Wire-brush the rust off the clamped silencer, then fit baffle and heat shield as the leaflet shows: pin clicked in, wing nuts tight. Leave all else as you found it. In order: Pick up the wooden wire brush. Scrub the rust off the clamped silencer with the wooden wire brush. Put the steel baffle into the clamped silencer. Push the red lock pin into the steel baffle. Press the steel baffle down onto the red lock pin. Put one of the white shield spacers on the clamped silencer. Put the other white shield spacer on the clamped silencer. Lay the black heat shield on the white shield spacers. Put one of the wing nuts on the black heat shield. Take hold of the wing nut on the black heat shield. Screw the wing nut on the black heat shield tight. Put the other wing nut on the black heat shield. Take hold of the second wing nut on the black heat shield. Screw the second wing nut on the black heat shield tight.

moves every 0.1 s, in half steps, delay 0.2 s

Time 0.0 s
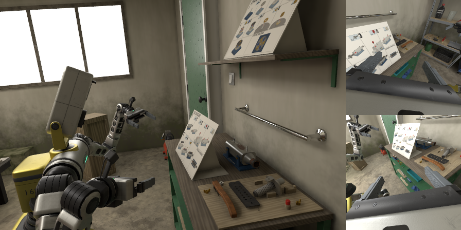C513 R469582401532532589595495468110e422630342 L460572538571530437431514429110e388620572

hold
R500498500 L500498500
R500490500e500490500 L500490500e500490500
R500480500e500480500 L500480500e500480500
R500472500e499472502 L500472500e498472499
R500464500e499464502 L500464500e500464500
R500456500e501456498 L500454500e502456501
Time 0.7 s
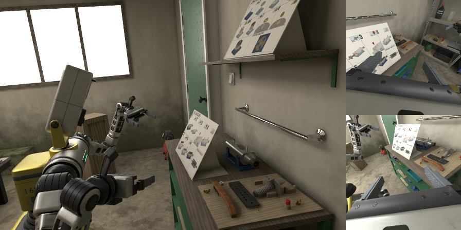C513 R469579401532532589595495468110e422626342 L460569538571530437431514429110e388616572

R500448500e504450495 L500448500e503450503
R500450500e503452497 L500450500e501450503
R500454500e501454498 L500454500e499454502
R500458500e500458500 L500458500e500458500
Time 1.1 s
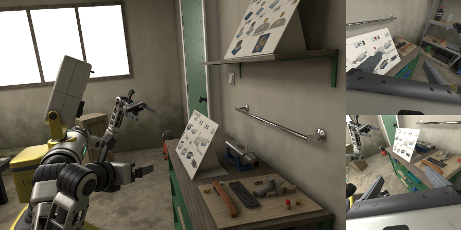C513 R469568401532532589595495468110e423615341 L460559538571530437431514429110e389605573

R500458500e500458500 L500458500e500460500
R500458500e500458500 L500458500e500458500
R500460500e500460500 L500460500e500460500
R500462500e499462502 L500462500e500462500
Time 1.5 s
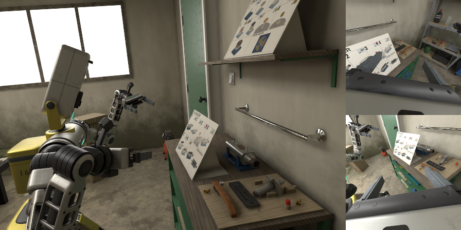C513 R469559401532532589595495468110e423606341 L460549538571530437431514429110e389596573

R500460500e500460500 L500460500e500460500
R500460500e500460500 L500460500e500460500
R500462500e499462502 L500462500e500462500
R500460500e500460500 L500460500e500460500
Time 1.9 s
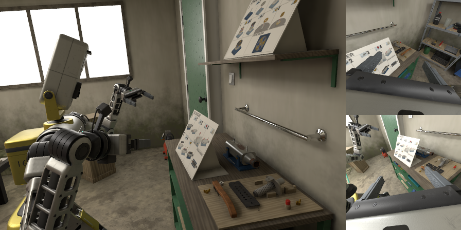C513 R469550401532532589595495468110e423597341 L460540538571530437431514429110e389587573

R500460500e500460500 L500460500e500460500
R500460500e500460500 L500460500e500460500
R500462500e499462502 L500462500e501462498
R500458500e500460500 L500460500e500460500
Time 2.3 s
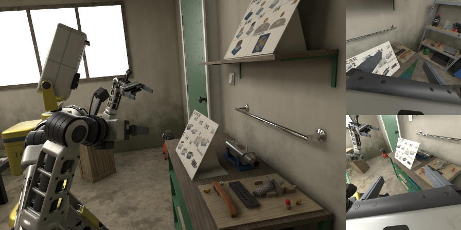C513 R469543401532532589595495468110e423591341 L460533538571530437431514429110e389581573

R500460500e500460500 L500460500e500460500
R500462500e499462502 L500462500e500460500
R500460500e500460500 L500460500e500460500
R500460500e500460500 L500460500e500460500
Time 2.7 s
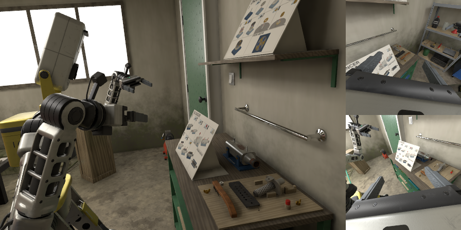C513 R469533401532532589595495468110e423580341 L460523538571530437431514429110e389570573

R500460500e500460500 L500460500e500460500
R500464500e497462501 L500462500e499462497
R500468500e496466505 L500468500e497466497
R500476500e495476507 L500478500e498476495
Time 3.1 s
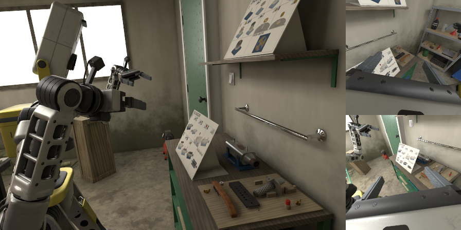C513 R469524401532532589595495468110e423571341 L460514538571530437431514429110e389561573

R500486500e497486503 L500486500e499486497
hold
R500498500
hold
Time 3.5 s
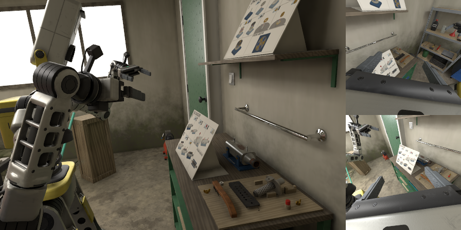C513 R469520401532532589595495468110e422568342 L460510538571530437431514429110e388558572

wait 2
B500500504
B500500513
B500500526
L499500502 B500500538
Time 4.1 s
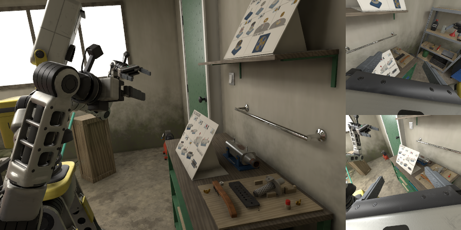C513 R469520402531532590595495469110e424568343 L460510538572530437432514428110e386558572

R501500503 B500500549
L499500502 B500500558
B500500566
B500500571
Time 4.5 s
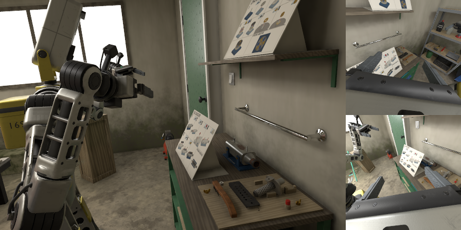C513 R474520411522532592598495479110e434568347 L450510546578530445439514422110e375558572

B500500575
B500500577
B500500577
B500500574
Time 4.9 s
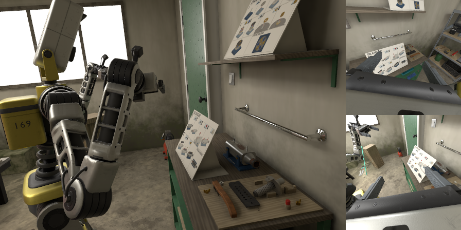C513 R480520435499532595600495503110e459568366 L425510560589530465460514410110e342558567

B500500569
B500500562
B500500554
B500500544
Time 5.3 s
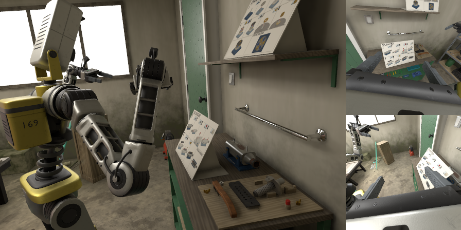C513 R481520457478532592597495524110e475568384 L400510568594530485481514403110e319558556

B500500534
B500500522
hold
R501500497 L502500499 B507500500
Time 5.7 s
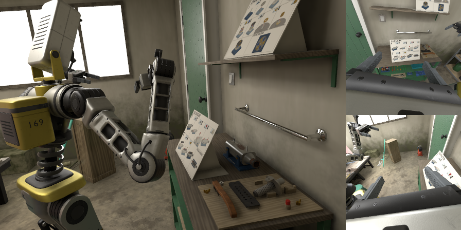C513 R479520469468532589593495535110e481568394 L386510569595530496492514401110e309558550

B520500495
L505502504 B535500492
B548500489
B556499488
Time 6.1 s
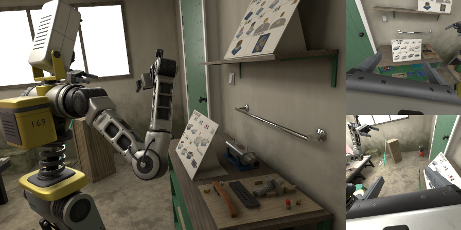C513 R482520473468532589593495536110e485568400 L388510573595530497493515401110e313558556

R501500502 B559499488
B557499488
B551500489
B541500491
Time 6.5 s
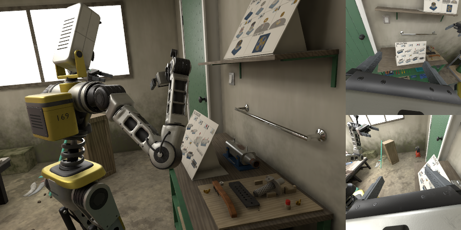C513 R495520488470532590594495533110e495568413 L404510591595530494490514402110e326558573

B528500494
B513499497
hold
B499500500
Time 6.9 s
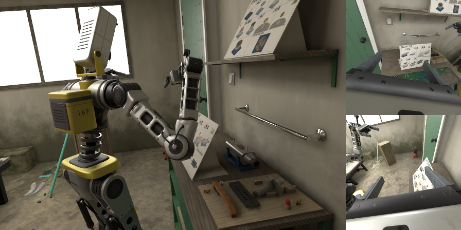C513 R507520501473532591595495530110e505568425 L420510606595530491486514402110e341558591

hold
B503500499
B505500499
B506500499
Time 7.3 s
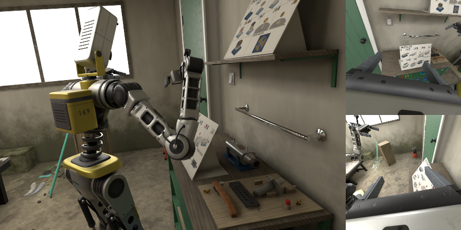C513 R507520501473532591595495530110e505568425 L419510606595530491487514402110e341558591

B506500499
B507500498
B508500498
B508500498
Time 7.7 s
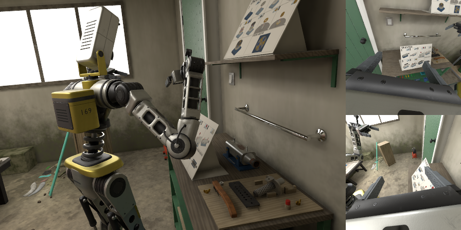C513 R508520502473532591595495530110e506568427 L421510607595530491486514402110e343558593

B508500498
B509500498
B510500498
B510500498
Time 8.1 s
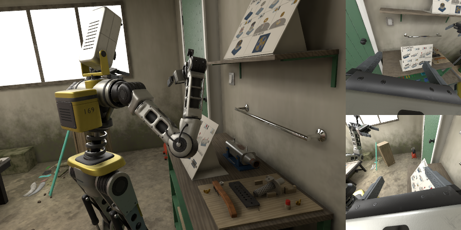C513 R511520504474532591595495529110e508568429 L424510610595530490486514402110e346558597

B510500498
B510500498
B511500498
B511500497
